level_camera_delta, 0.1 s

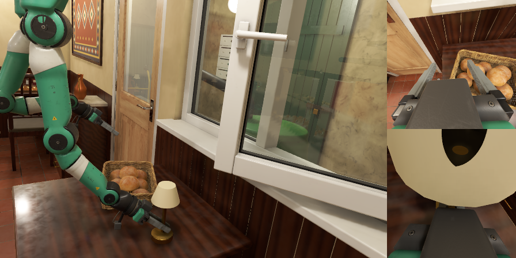R -29 620 856, 79 58 18, 22 0 -97, 14. L -345 412 1277, 67 60 44, 55 0 -84, 80. Base. Camera 665, 3 27 96, 99 -11 0

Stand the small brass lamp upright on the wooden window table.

R500500500500500500486 L500501500 B500500500
